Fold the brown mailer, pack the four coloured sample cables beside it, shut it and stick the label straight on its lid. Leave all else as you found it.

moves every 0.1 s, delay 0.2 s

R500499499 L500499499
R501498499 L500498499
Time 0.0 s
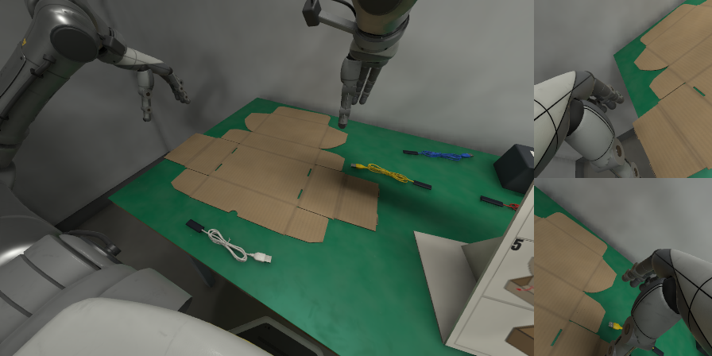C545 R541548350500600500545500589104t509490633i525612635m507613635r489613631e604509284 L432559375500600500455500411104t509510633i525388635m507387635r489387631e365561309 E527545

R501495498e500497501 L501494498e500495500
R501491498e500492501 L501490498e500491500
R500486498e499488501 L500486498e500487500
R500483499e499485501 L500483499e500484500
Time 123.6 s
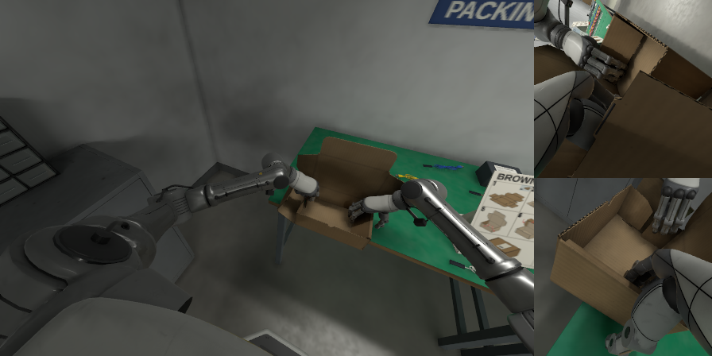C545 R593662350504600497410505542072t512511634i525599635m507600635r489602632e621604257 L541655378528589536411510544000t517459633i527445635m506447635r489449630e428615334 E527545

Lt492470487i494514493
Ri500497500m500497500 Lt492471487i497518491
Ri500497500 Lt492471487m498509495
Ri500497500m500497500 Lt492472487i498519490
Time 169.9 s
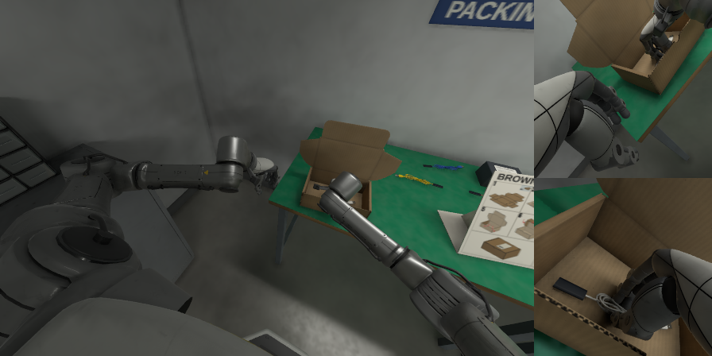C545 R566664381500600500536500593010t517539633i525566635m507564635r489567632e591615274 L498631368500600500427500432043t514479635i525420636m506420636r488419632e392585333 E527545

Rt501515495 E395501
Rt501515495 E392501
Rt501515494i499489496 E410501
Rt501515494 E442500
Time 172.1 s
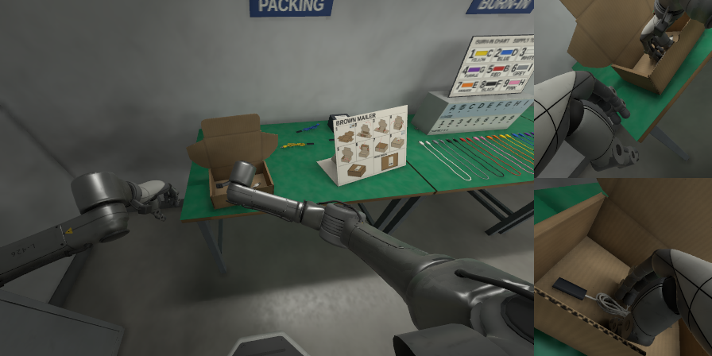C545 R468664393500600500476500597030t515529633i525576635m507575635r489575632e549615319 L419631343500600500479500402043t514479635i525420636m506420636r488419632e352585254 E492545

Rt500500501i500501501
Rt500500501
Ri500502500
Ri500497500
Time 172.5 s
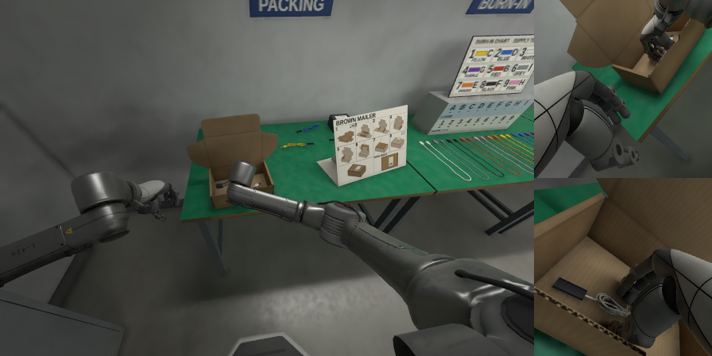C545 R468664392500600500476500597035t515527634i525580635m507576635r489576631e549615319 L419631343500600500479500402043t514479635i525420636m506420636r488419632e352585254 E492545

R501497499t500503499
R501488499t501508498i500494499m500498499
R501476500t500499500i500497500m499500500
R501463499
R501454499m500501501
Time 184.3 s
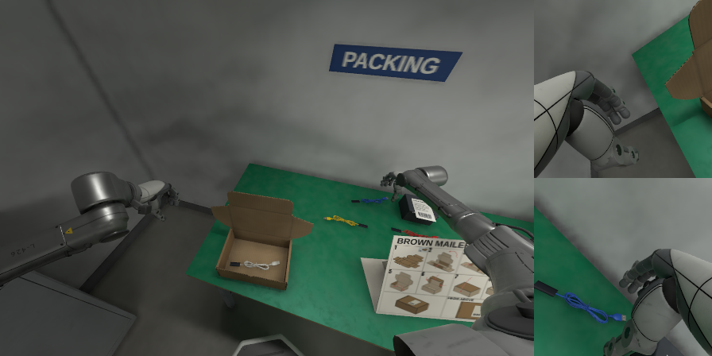C545 R641675401499600500507500600078t511503634i525598636m507597636r489598631e625602291 L418631343500600500479500402043t514479635i525420636m506420636r488419632e351585254 E492545

R480531511t500502500i500496500m500495500r500495500
R488527505501501499500t500502500i500496500m500495500r500495500
R495525501t500503500i500496500m500495500r500495500
R499523499i500496500m500495500r500495500
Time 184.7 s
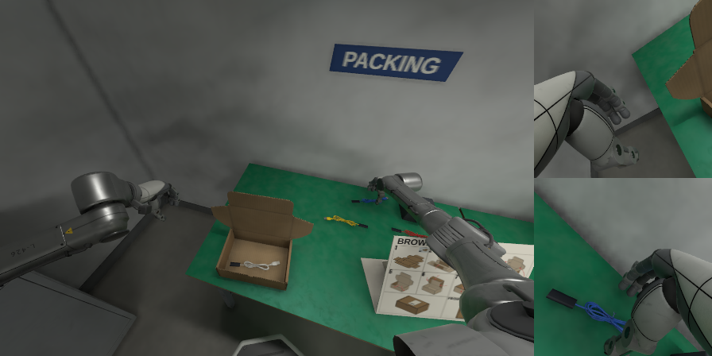C545 R632690406500600499509501600069t511506634i525593636m507591636r489592631e612608300 L419631343500600500479500402043t514479635i525420636m506420636r488419632e351585254 E492545

R499516499t500503500i500496500m500495500r500495500
R499507499t501503500i500495500m500494500r500495500
Ri500495500m500495500r500495500
Ri500495500m500495500r500495500
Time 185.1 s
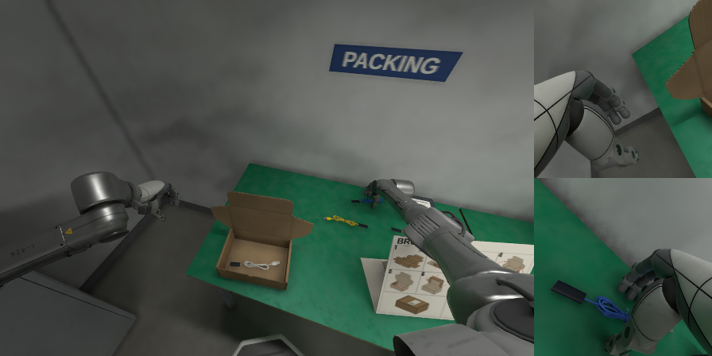C545 R632698408500600501509499600062t512508634i525587636m507584635r489585631e602609309 L419631343500600500479500402043t514479635i525420636m506420636r488419632e351585254 E492545

Rt501504500i500495500m500495500r500495500
Ri500495500m500495500r500495500
Rt501505500i500494500m500495500r500495500
Rt501505500m500495500r500495500
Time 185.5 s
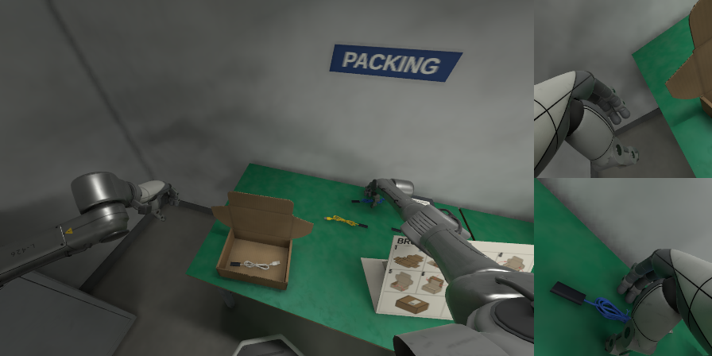C545 R632698408500600501509499600056t512509634i525585636m507578635r489579631e601608310 L419631343500600500479500402043t514479635i525420636m506420636r488419632e351585254 E492545

Rt501506500m500495500r500495500
Rt501506500i500494500m500495500r500495500
Rt501507500i500494500m500495500r500495500
Rt501507500i500493499m500495500r500495500
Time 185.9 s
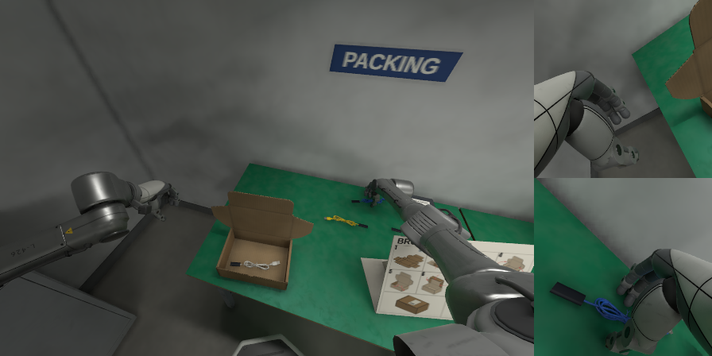C545 R632698408500600501509499600049t512512634i525583636m507571635r489572631e601608310 L419631343500600500479500402043t514479635i525420636m506420636r488419632e351585254 E492545

Rt501507500i500492499m500495500r500495500
Rt501507500m500495500r500495500
Rt501507500i500495500m500495500r500495500
Rt501507500i500496500m500495500r500495500
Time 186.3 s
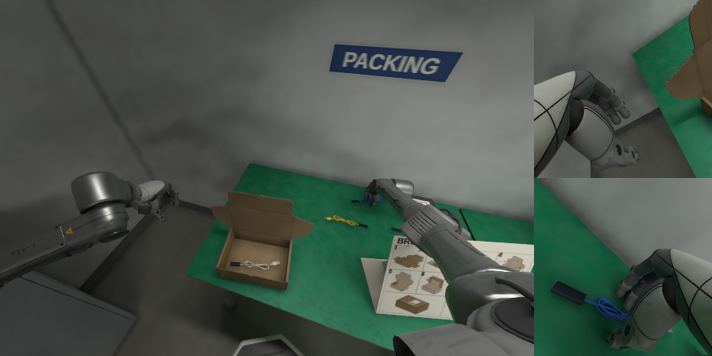C545 R632698408500600500509500600037t513517634i525576635m507565635r489566631e601608310 L419631343500600500479500402043t514479635i525420636m506420636r488419632e351585254 E492545

Rt501508500i500495500m500495500r500494500
Rt501509500i500495500m500495500r500494500
Rt502510500i500495500m500495500r500495500
Rt502511500i500495500
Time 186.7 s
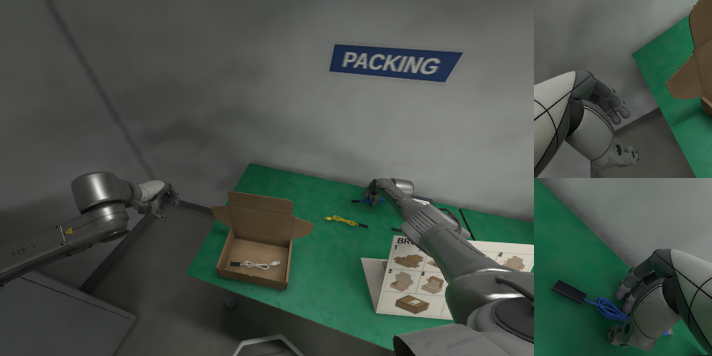C545 R632698408500600500509500600029t513520635i525571635m507559636r489559632e601608311 L419631343500600500479500402043t514479635i525420636m506420636r488419632e351585255 E492545

Rt502512499i500495500
Rt502514499i500495500
Rt502514499i500495500
Rt502512499i500494500
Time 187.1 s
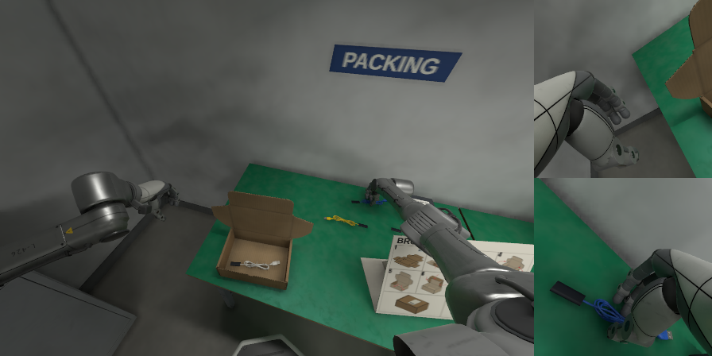C545 R632698408500600499509501600020t514523635i525565636m507555636r489556632e601608311 L419631344500600500479500402043t514479635i525420636m506420636r488419632e352585255 E492545

Rt502513499i500494500
Rt502511499i500494500
R499503498t502513497i499498499m500498499r500497500 L501497501
R499500498t502519495i498495497m500496498r500496500 L501490505500498500500
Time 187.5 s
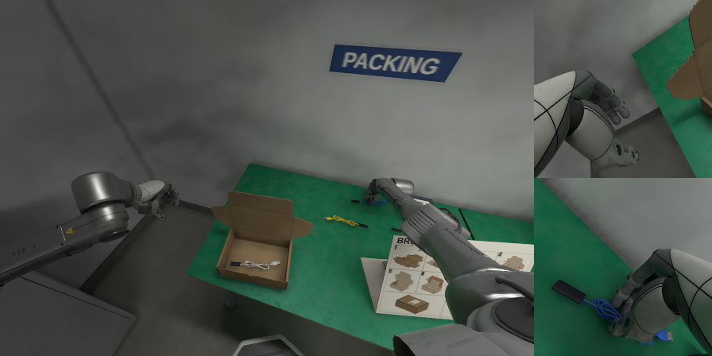C545 R632698408500600499509501600013t515528636i525559636m507555636r489556632e601608311 L419631344500600500479500402043t514479635i525420636m506420636r488419632e352585255 E492545

R499495498t503525493i498492496m499494497 L500482508500496500500
R500483498t502523493i498489495r500496498 L500479509500495500500
R499471495t502518495i498491496r500495498 L499478508500495500500
R495458489t501517495m500494497e538495469 L499479507500495500500
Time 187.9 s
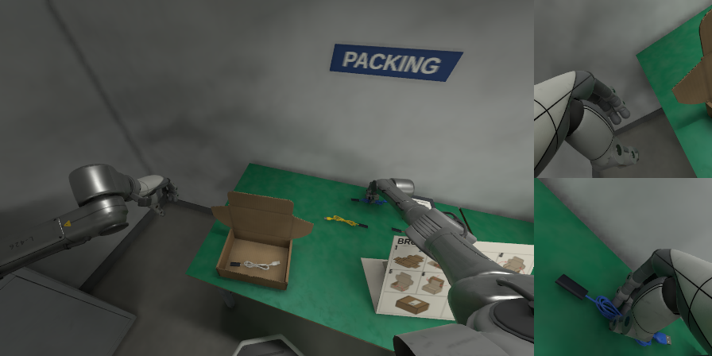C545 R632696407500600500509500600009t515532635i525560636m506555636r489554633e603609307 L418626346500600500483500402043t514479635i525420636m506420636r488419632e351583256 E492545

R491452485t502519494i498490496r500496498e538491468 L499479507501496500500
R490450483t502522494i499489496m500494497r500496498 L498479508501496500500
R489450484500499501500t502522493 L498480509500495500500
R486451484499498501500t501522494 L498480510500495500500
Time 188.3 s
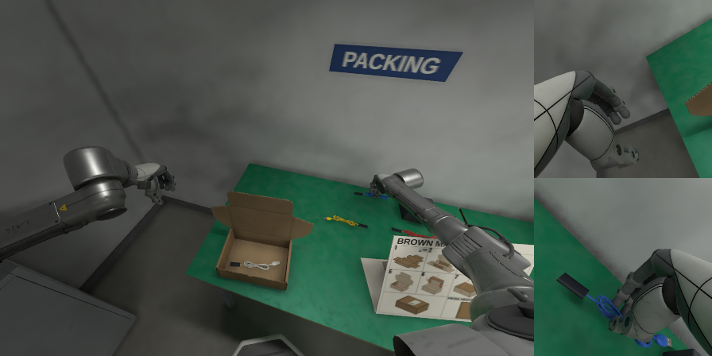C545 R629679404501600501510499600009t515531635i524559635m506554635r489553632e618608294 L418617350500600500489500401043t514479635i525420636m506420636r488419632e352580261 E492545

R482453483499497501500t501522493 L499482508500496500500
R479454482499495501500t501522493i498490496 L499489503
R477454482499493501500t501522493
R474456482499492501500t501522493
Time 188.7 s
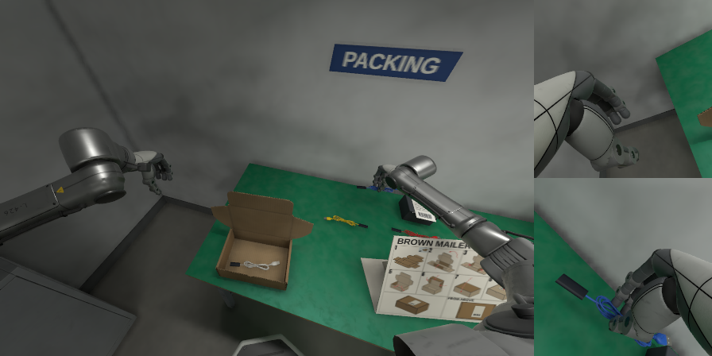C545 R623659397501600501506499600009t515531635i525559635m506554635r488553632e629602284 L418609354500600500496500400043t514479635i525420636m506420636r488419632e353577266 E492545

R472457482499492501500t501522494
R471458482499491501500t501522494
R471458482499491501500t501522494
R470461481499491500500t500522493
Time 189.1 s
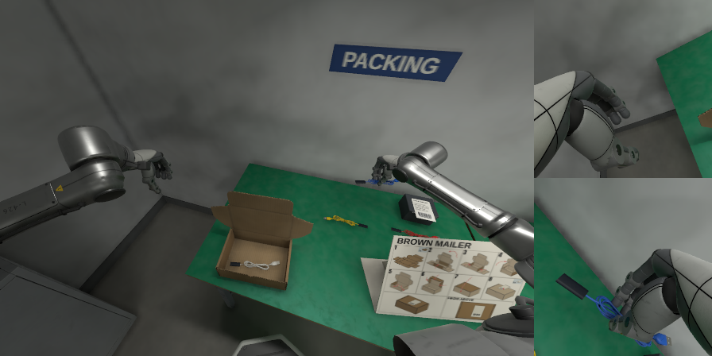C545 R612641390501600501495499600009t515531635i525559635m506554635r488553632e636594279 L418609354500600500496500400043t514479635i525420636m506420636r488419632e353576267 E492545

R468464479499491500500t500522493
R464470475499490501500t500522493
R461477472499489501500t500522493
R459485469499489501500t500522494
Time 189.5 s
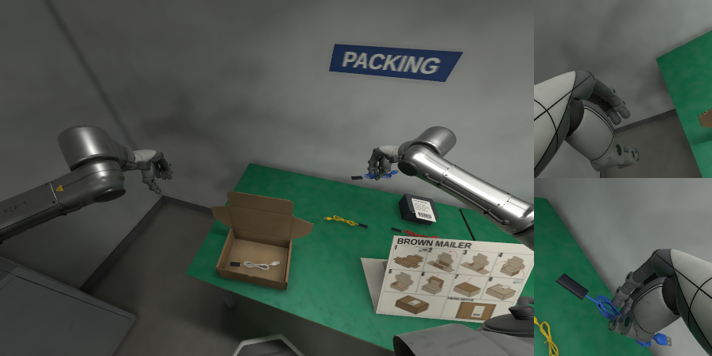C545 R599626382501600501482500598009t515531635i525559635m506554635r488553632e641586277 L418609354500600500496500400043t514479635i525420636m506420636r488419632e353577267 E492545

R459491468499489501500t500522494
R459494467499489501500t500522494
R459495467499490500500t500522493
R458496467499490500500t499522493
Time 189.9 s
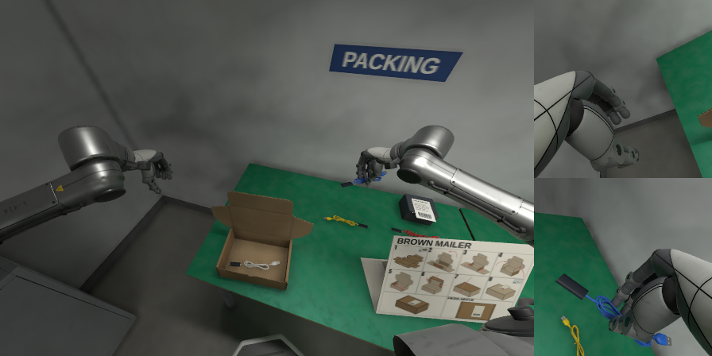C545 R582620369500600501467500594009t515531635i525559635m506554635r488553632e643583275 L418609354500600500496500400043t514479635i525420636m506420636r488419632e353577267 E492545

R462497471500490501500t499522493
R478498483t499522493
Rt499521493
Rt499521494i498491496
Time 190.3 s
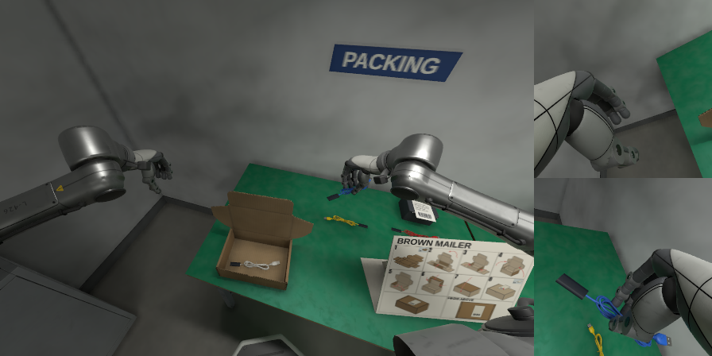C545 R566619357501600501454499589009t515531635i525559635m506554635r488553632e642585275 L418609354500600500496500400043t514479635i525420636m506420636r488419632e353577267 E492545

Rt498516496i499493498m500496498
Rt498516496
Rt498516496
R499499498t498517495 L499499498
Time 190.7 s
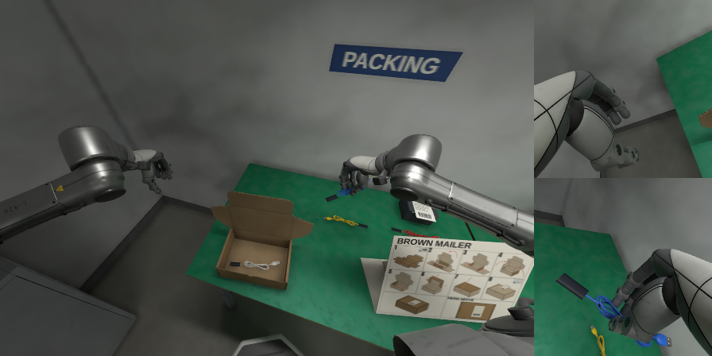C545 R565619357500600500454500589010t515531635i525559636m506554635r488553632e642585275 L418609354500600500496500400043t514479635i525420636m506420636r488419632e353577267 E492545

R498499499t498517495 L499499497
Rt498517495
Rt498517496
Rt497517496
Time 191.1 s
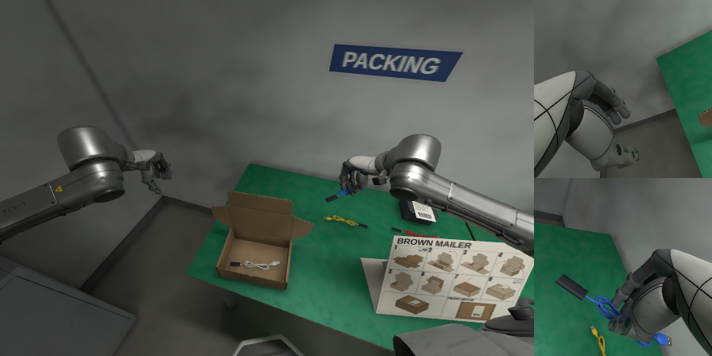C545 R565619357500600500454500589010t515531635i525559636m507554635r488553632e642585275 L417609353500600500496500400043t514479635i525420636m506420636r488419632e353576267 E492545

Rt497517496 L500499499
Rt497517495 B499498496
Rt497517495 B495493486
Rt497517495 B491486474
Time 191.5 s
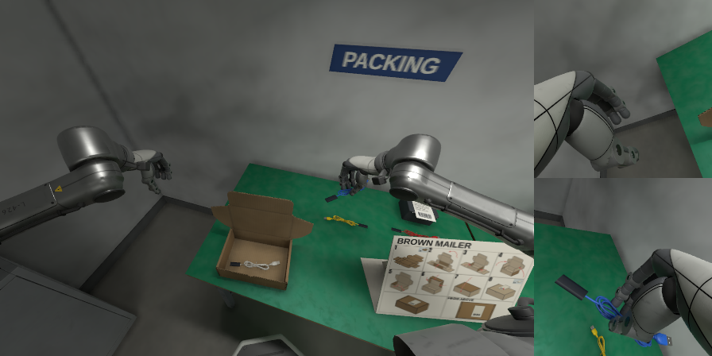C545 R565619357500600500454500589010t515531635i525559636m507554635r488553632e642585276 L417609353500600500496500400043t514479635i525420636m506420636r488419632e353576266 E492545

Rt497517495 B486479462
Rt497517495 B482473451
Rt497517496 B478468441
Rt497517496 B475464433
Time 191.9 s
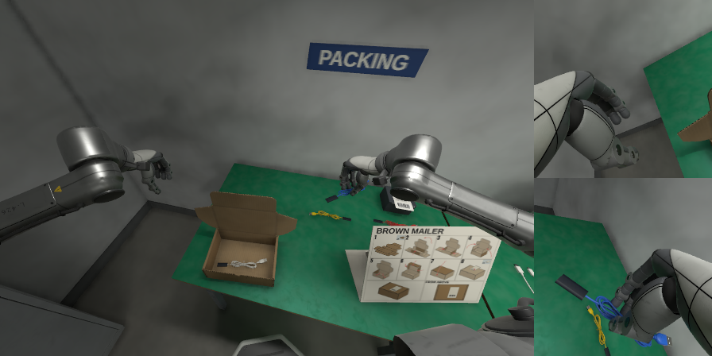C545 R566619356501600500454500589010t515531635i525559636m507554635r488553632e641585278 L418609353501600500495500400043t514479635i525420636m506420636r488419632e352576264 E492545

Rt497517496 B472462428
Rt497517495 B471461424
Rt497517495 B470460422
Rt497517495 B470459423
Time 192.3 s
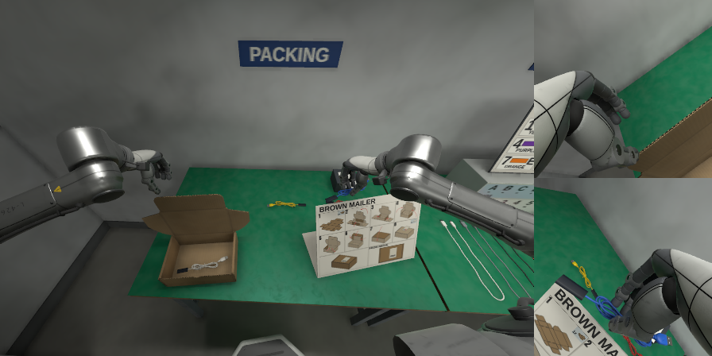C545 R565619356500600500454500589010t515531635i525559636m507554635r488553632e638585279 L417609353500600500496500400043t514479635i525420636m506420636r488419632e349576262 E492545

Rt497517495 B472461426
Rt497517495 B474463430
Rt497517495r501496498 B477467437
Rt497517496 B480472447
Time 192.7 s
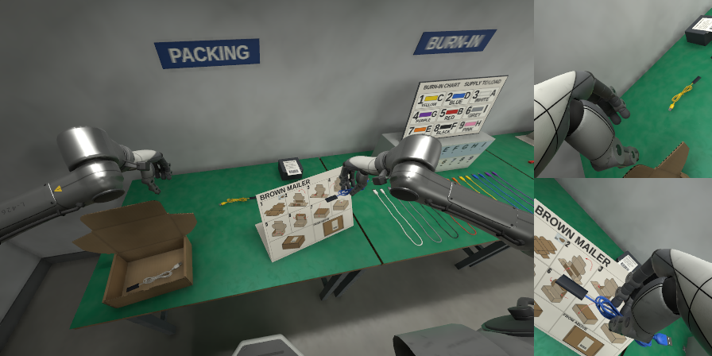C545 R565619357500600500454500589010t515531635i525559636m507554635r488553632e637585280 L417609353500600500496500400043t514479635i525420636m506420636r488419632e348576263 E492545

Rt497517496 B484477457
Rt497517496r500496498 B489483469
Rt497517495 B493490481
Rt497517495
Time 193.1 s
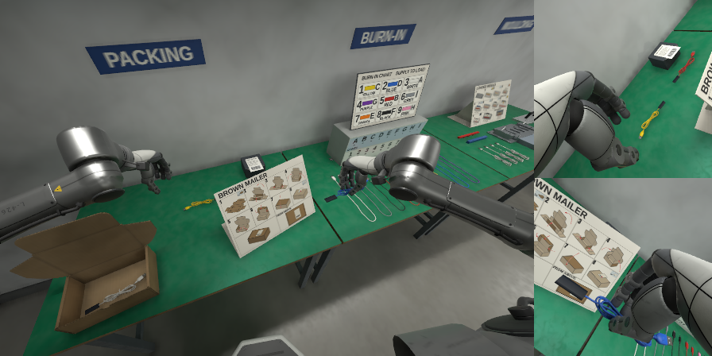C545 R564619357500600500454499589010t515531635i525559636m507554635r489553632e638585278 L417609354500600500496500400043t514479635i525420636m506420636r488419632e350576265 E492545

Rt497517495
Rt497517495
R500499498t497517495
Rt497517495
